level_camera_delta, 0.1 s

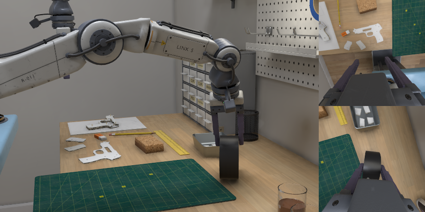R 176 306 1036, 12 94 31, 99 -7 -16, 49. L -288 143 1249, 0 100 0, 23 0 -97, 80. Camera 409, 0 20 98, 100 2 0

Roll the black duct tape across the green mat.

R498505500501529502496 L500500500
